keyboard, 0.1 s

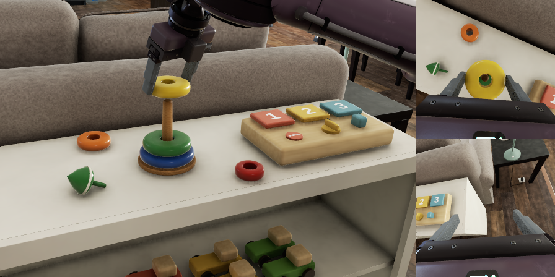R 670 220 1054, -38 73 56, 89 13 44, 110. L -61 292 868, -26 93 27, 72 0 69, 81. Camera 462, 2 42 91, 100 -5 0

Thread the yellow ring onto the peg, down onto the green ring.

L> f1 x10
